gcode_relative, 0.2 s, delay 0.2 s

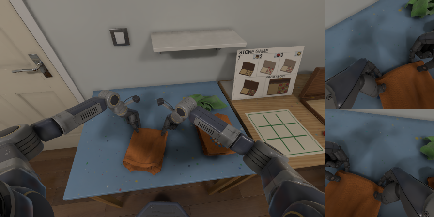R 489 15 824, -41 43 -80, 86 -10 -50, 10, tips 15 30 125, 16 66 125, 6 44 74, -10 40 67, -21 40 60. L 503 148 824, -50 -32 -80, -86 10 50, 11, tips 15 -28 124, 16 -66 125, 6 -43 74, -10 -40 66, -21 -39 59. Base. Camera 111 4 1460, 64 2 -77, 4 -100 0

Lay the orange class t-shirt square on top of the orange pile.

T1 G91 G1 X-2.6 Y0.2 Z-1.4 A0.0 B0.0 C0.0 S0.0
T1 M100 (thumb) 0.1 2.6 0.0
T1 M100 (index) 0.1 -3.0 0.1
T2 G91 G1 X-2.4 Y0.5 Z-2.0 A0.0 B0.0 C0.0 S3.0
T2 M100 (thumb) 0.1 -1.5 0.0
T2 M100 (index) 0.1 2.9 0.2
